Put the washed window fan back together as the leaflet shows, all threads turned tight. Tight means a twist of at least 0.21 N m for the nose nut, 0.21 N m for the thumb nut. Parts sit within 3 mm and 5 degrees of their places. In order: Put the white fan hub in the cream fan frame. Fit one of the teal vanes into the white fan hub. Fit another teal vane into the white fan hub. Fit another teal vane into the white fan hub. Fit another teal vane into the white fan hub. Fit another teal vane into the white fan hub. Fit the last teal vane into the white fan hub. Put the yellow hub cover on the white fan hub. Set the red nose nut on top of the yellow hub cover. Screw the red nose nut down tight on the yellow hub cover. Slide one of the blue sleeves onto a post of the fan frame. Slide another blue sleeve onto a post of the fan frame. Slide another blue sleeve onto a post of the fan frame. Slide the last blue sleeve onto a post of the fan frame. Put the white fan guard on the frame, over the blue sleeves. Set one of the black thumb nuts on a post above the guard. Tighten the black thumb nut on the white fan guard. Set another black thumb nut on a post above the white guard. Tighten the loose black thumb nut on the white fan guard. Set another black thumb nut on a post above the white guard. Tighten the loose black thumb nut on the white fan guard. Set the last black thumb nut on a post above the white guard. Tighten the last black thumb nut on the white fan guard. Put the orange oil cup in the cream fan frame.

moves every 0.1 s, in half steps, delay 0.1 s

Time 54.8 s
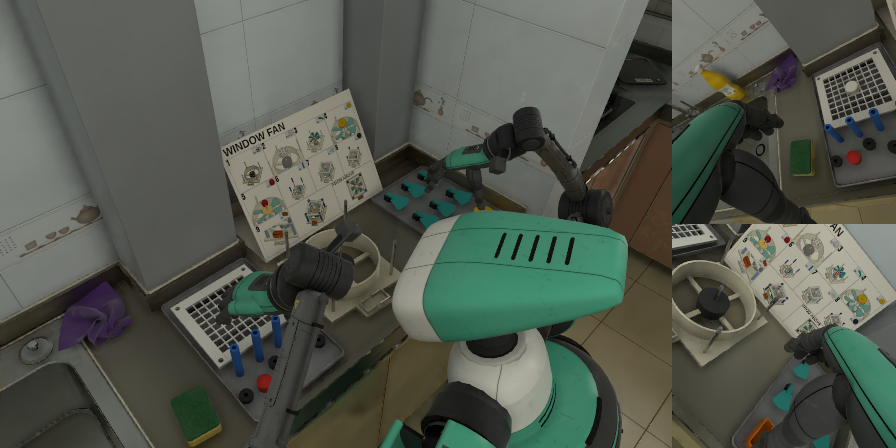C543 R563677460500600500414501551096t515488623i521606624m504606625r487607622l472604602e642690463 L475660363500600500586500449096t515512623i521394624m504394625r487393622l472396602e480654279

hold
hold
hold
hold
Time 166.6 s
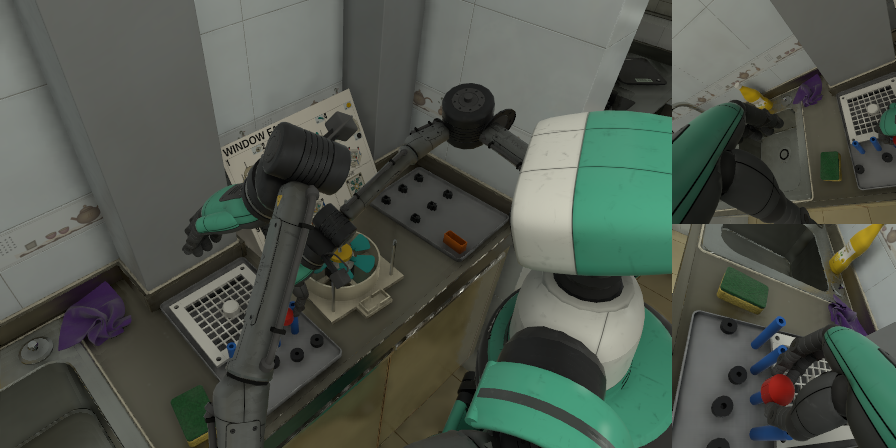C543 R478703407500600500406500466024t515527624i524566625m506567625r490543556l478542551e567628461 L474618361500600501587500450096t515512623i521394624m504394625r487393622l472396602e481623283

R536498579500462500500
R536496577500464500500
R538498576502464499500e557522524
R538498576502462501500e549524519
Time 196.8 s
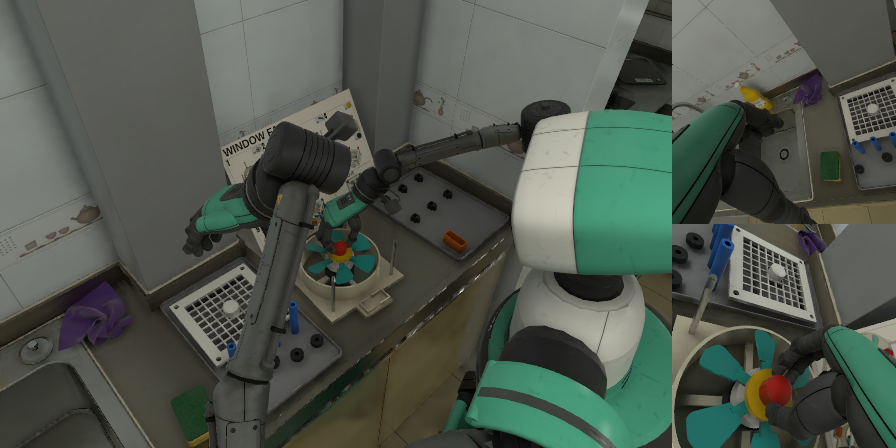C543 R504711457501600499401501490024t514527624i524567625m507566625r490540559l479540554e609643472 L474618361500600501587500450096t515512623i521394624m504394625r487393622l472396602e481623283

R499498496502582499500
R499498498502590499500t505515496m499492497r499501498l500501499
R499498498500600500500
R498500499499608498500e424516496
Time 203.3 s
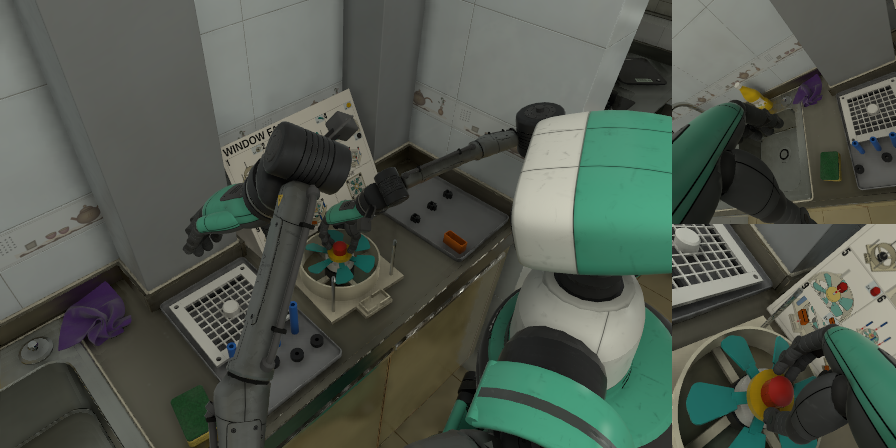C543 R504711457501600500403501526034t514522625i523571625m506572625r490541562l478540555e608643472 L474618361500600501587500450096t515512623i521394624m504394625r487393622l472396602e481623283

R499498504499422502500r500500502
R499500504500424500500r500500502
R499500502500424500500r500500502l500500502
R501500502498418501500r500500502
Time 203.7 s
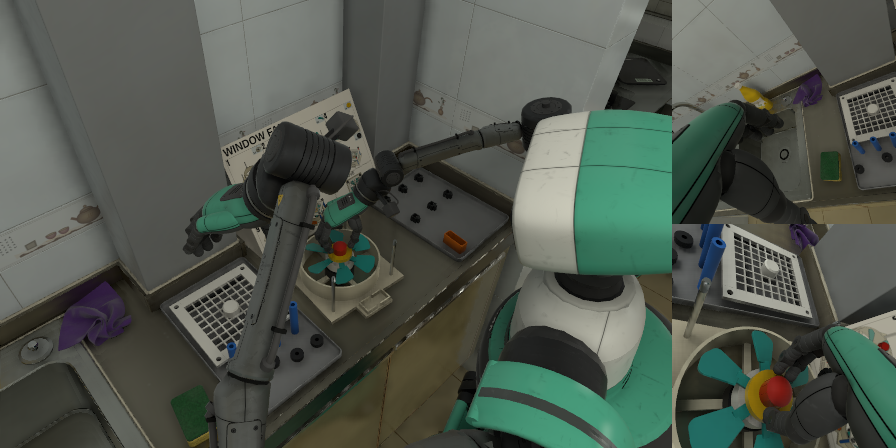C543 R504711457501600501405501469034t515522624i523571625m506572625r490541565l478540557e606642472 L474618361500600501587500450096t515512623i521394624m504394625r487393622l472396602e481623283

R500498500499412502500t500503500i500499500m500497500l501499502
R500500500501402502500t500505500i500496500m500495500
R500500500501400502500t500505500m500495500
R498498499498432501500t500505500i500496500m500495500
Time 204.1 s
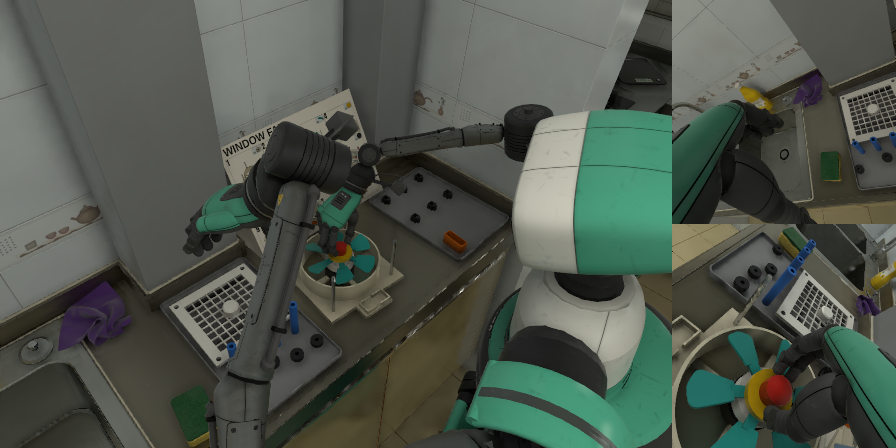C543 R504711457500600500437501423030t515524624i524570625m506569625r490541566l479539559e598646471 L474618361500600501587500450096t515512623i521394624m504394625r487393622l472396602e481623283

R499500498500472500500t500501500i500501500m500499500
R502500499t500507499i500499500m500498499r500500499
R502500499500506500500t500512497i499496499m500496498r500500497l500501498
R500500500500542500500t501516495i499493498m500493497l501500497
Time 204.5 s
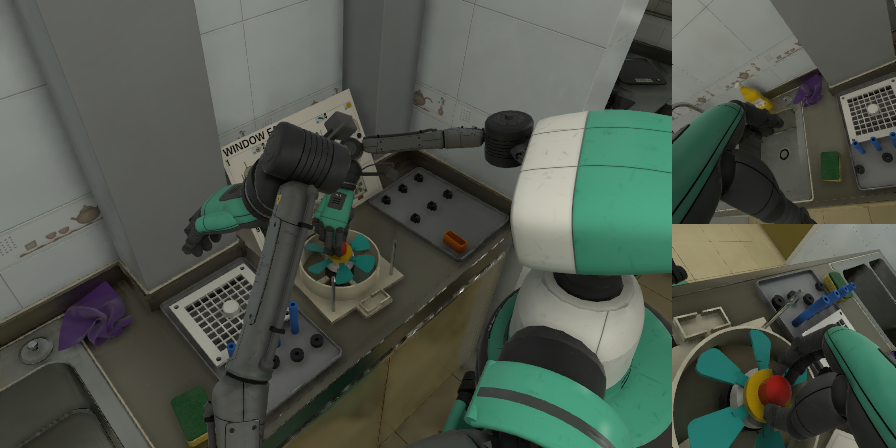C543 R504711457500600500463500407027t515525625i524569625m506567626r490541566l479539559e590648470 L473618361500600501587500450096t515512623i521394624m504394625r487393622l472396602e481623283

R500500500501582498500r500500497l501500497e571482512
R502498499500596500500t502515496i499493499m500493498r500500497l501501497
R502496499500592500500r500500497l500500498
R501498498500586500500r500500497l500500498
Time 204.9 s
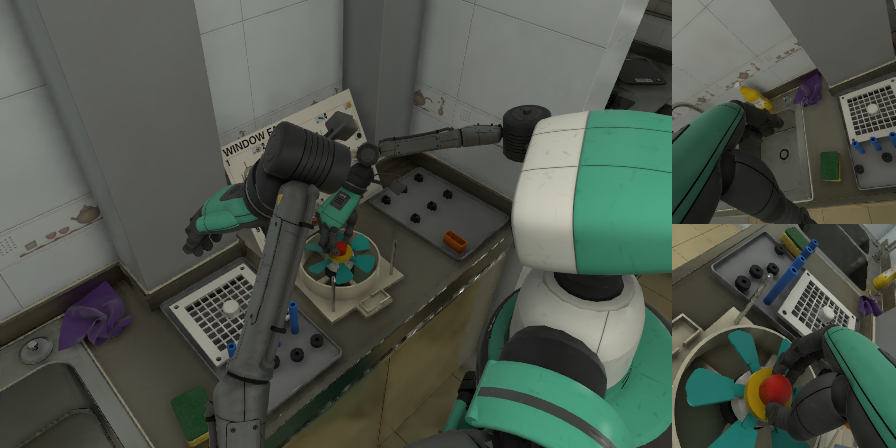C543 R504711457501600501425501434024t514527624i524567625m506566625r490540562l479539556e601645472 L474618361500600501587500450096t515512623i521394624m504394625r487393622l472396602e481623283

R499498498498580501500i499493498m500492497r500500497l500500498
R499498496498576501500
R499498496499578498500r500501497l500501498
R499498498499580498500
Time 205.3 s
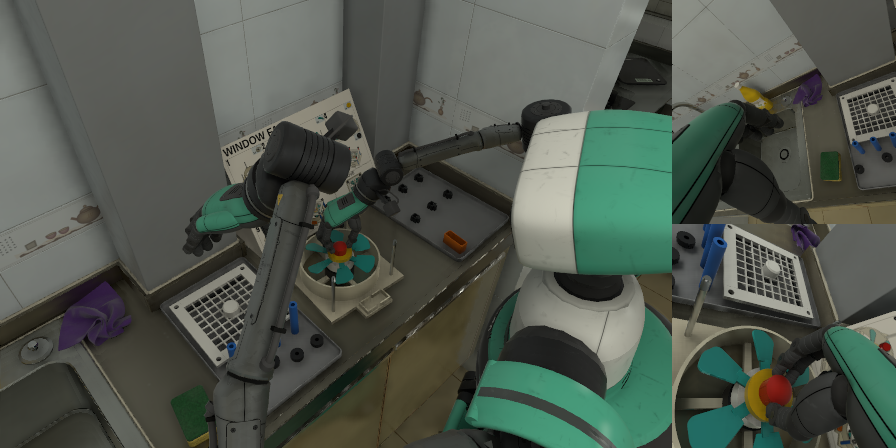C543 R504712457500600499400500495024t513527624i524566625m506566625r490540559l479540553e609643472 L474618361500600501587500450096t515512623i521394624m504394625r487393622l472396602e481623283

R499498498502584499500
R499498498502594499500
R499498498501604498500t505515496r499501499l500501499e437514498
R498498499499610498500
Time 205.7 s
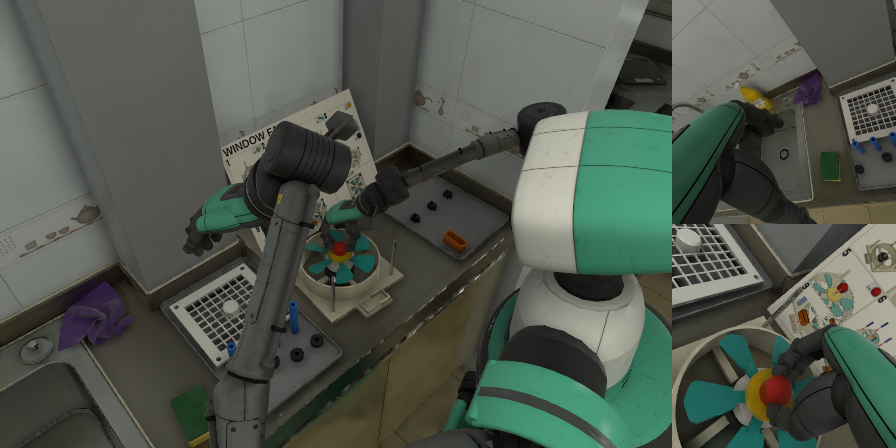C543 R504711457500600499412500548024t513527624i524567625m506566625r490541557l479540552e606645472 L474618361500600501587500450096t515512623i521394624m504394625r487393622l472396602e481623283

R498498501501612498500
R498498501501612498500e399520478
R498498501501606496500
R498498501501570496500
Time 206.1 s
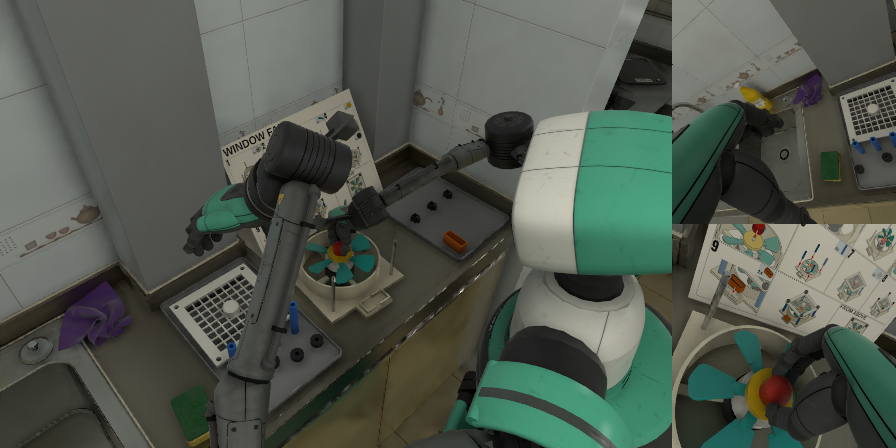C543 R504711457499600499483500599024t514527624i524566625m506566625r490542556l478541551e583650468 L474617361500600501587500450096t515512623i521394624m504394625r487393622l472396602e481623283

R498498501501530498500
hold
hold
Rt504512497i499495499m500495498r500501500
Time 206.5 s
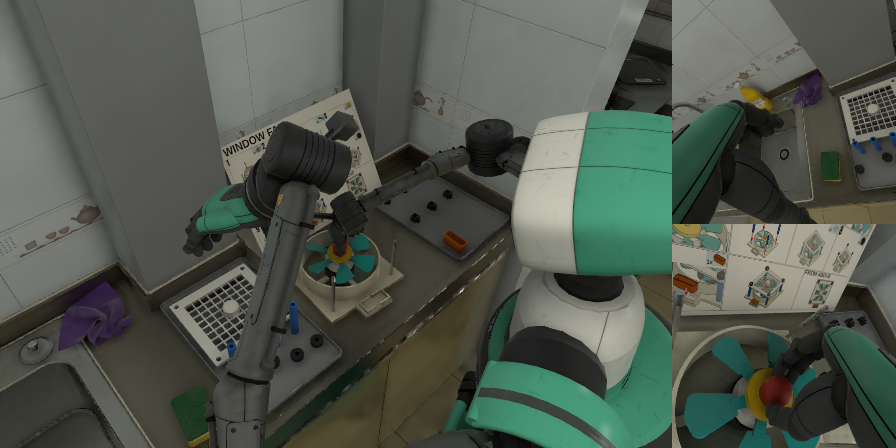C543 R504711457499600500505500600024t514527624i524566625m506566625r490542556l478541551e580651467 L474617361500600501587500450096t515512623i521394624m504394625r487393622l472396602e481623283

R498500501t501505499i500498499m500498499
Rt500499500i500501500m500501500r500499500
R498500501499494498500t500499500m500501500r500499500
R498498501499458498500t500499500i500502500m500502500
R500498500500418500500t501498500i500503500m500502500e563476523
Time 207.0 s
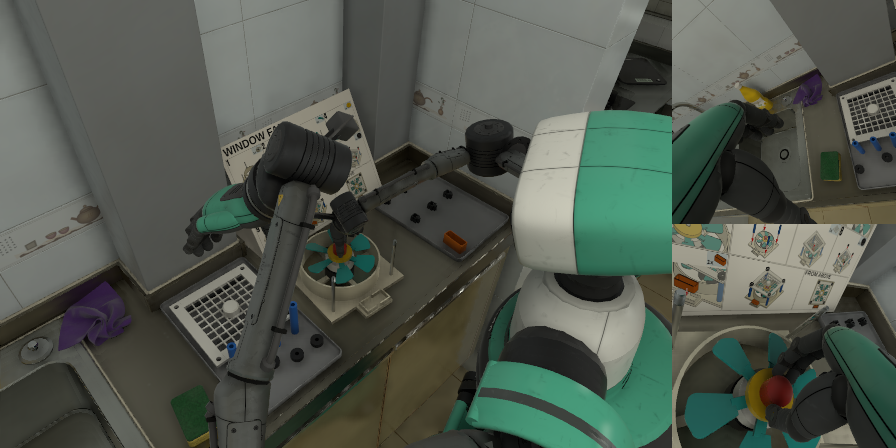C543 R504711457499600500500500600028t513525624i524568625m506568625r490542556l478541551e582650467 L474618361500600501587500450096t515512623i521394624m504394625r487393622l472396602e481623283

R502498501500398500500t500497500m500502500
R504498501500394500500
R504498499501394502500t500498500r500499502l500499501
R502500499501396502500t501499500i500501500m500501500r500499504l500499503
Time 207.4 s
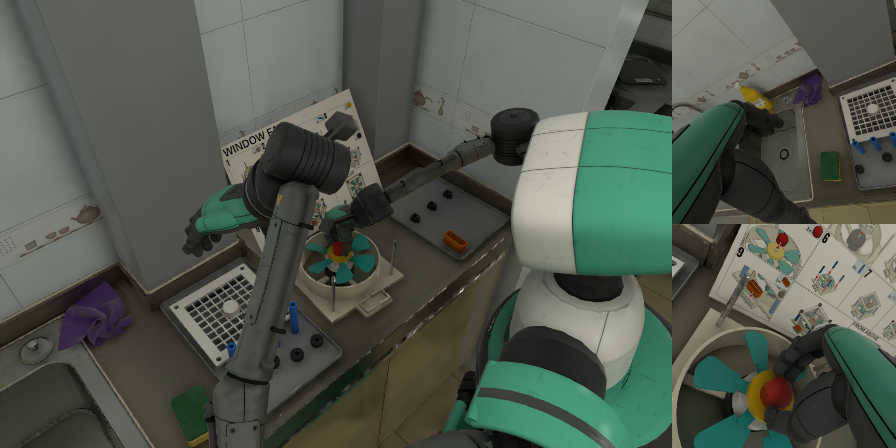C543 R504711457500600500433501574033t514522624i524570625m506570625r490541556l478541551e600646472 L474618361500600501587500450096t515512623i521394624m504394625r487393622l472396602e481623283

R502500499501402502500t501500500l501497504e557478504
R501500502501410502500r500500506l501499505
R501498504501416502500
R501498504500422500500r500500504l501500503
